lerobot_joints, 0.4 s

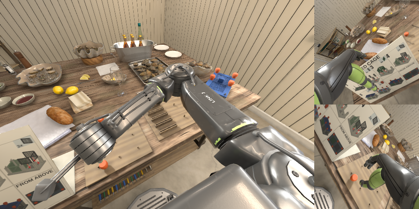R joints 91 6 -92 123 52 -85 85, 330 107 132, 2 -1 -100, 84 55 1, 47, tips 15 16 125, 24 78 126, 7 78 126, -10 41 66, -21 40 59. L joints 114 92 -72 118 -87 93 -154, 354 413 323, 1 -1 -100, -100 0 -1, 96, tips 15 12 123, 21 -106 124, 4 -106 125, -13 -107 122, -28 -104 102. Torso joints 333. Base. Camera 95 -31 544, 64 -30 -71, -42 -91 0
{"right_j1.pos": 91.0, "right_j2.pos": 6.4, "right_j3.pos": -91.7, "right_j4.pos": 122.7, "right_j5.pos": 52.1, "right_j6.pos": -85.0, "right_j7.pos": 85.0, "right_grip.pos": 49, "right_thumb_x.pos": 14.5, "right_thumb_y.pos": 16.1, "right_thumb_z.pos": 124.6, "right_index_x.pos": 24.2, "right_index_y.pos": 77.9, "right_index_z.pos": 125.8, "right_middle_x.pos": 6.7, "right_middle_y.pos": 78.2, "right_middle_z.pos": 125.6, "right_ring_x.pos": -9.6, "right_ring_y.pos": 40.6, "right_ring_z.pos": 65.8, "right_little_x.pos": -21.1, "right_little_y.pos": 39.5, "right_little_z.pos": 59.1, "left_j1.pos": 113.6, "left_j2.pos": 92.3, "left_j3.pos": -71.8, "left_j4.pos": 118.1, "left_j5.pos": -87.2, "left_j6.pos": 93.5, "left_j7.pos": -154.0, "left_grip.pos": 100, "left_thumb_x.pos": 15.0, "left_thumb_y.pos": 12.0, "left_thumb_z.pos": 123.1, "left_index_x.pos": 21.1, "left_index_y.pos": -105.7, "left_index_z.pos": 124.2, "left_middle_x.pos": 4.0, "left_middle_y.pos": -106.2, "left_middle_z.pos": 125.3, "left_ring_x.pos": -12.5, "left_ring_y.pos": -106.9, "left_ring_z.pos": 121.5, "left_little_x.pos": -28.1, "left_little_y.pos": -104.4, "left_little_z.pos": 102.2, "t1.pos": 333.3, "forward.pos": 0.0, "left.pos": 0.0, "turn_left.pos": 0.0}

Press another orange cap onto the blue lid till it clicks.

{"right_j1.pos": 89.5, "right_j2.pos": 6.3, "right_j3.pos": -93.5, "right_j4.pos": 122.4, "right_j5.pos": 49.8, "right_j6.pos": -83.9, "right_j7.pos": 85.1, "right_grip.pos": 49, "right_thumb_x.pos": 14.6, "right_thumb_y.pos": 16.1, "right_thumb_z.pos": 124.6, "right_index_x.pos": 24.2, "right_index_y.pos": 77.5, "right_index_z.pos": 125.8, "right_middle_x.pos": 6.7, "right_middle_y.pos": 77.9, "right_middle_z.pos": 125.6, "right_ring_x.pos": -9.6, "right_ring_y.pos": 40.8, "right_ring_z.pos": 65.6, "right_little_x.pos": -20.9, "right_little_y.pos": 39.5, "right_little_z.pos": 59.3, "left_j1.pos": 113.5, "left_j2.pos": 92.4, "left_j3.pos": -71.9, "left_j4.pos": 118.1, "left_j5.pos": -87.2, "left_j6.pos": 93.4, "left_j7.pos": -154.0, "left_grip.pos": 100, "left_thumb_x.pos": 15.0, "left_thumb_y.pos": 12.0, "left_thumb_z.pos": 123.1, "left_index_x.pos": 21.1, "left_index_y.pos": -105.6, "left_index_z.pos": 124.2, "left_middle_x.pos": 4.0, "left_middle_y.pos": -106.2, "left_middle_z.pos": 125.3, "left_ring_x.pos": -12.6, "left_ring_y.pos": -106.9, "left_ring_z.pos": 121.5, "left_little_x.pos": -28.2, "left_little_y.pos": -104.4, "left_little_z.pos": 102.2, "t1.pos": 333.3, "forward.pos": 0.0, "left.pos": -0.2, "turn_left.pos": 0.0}
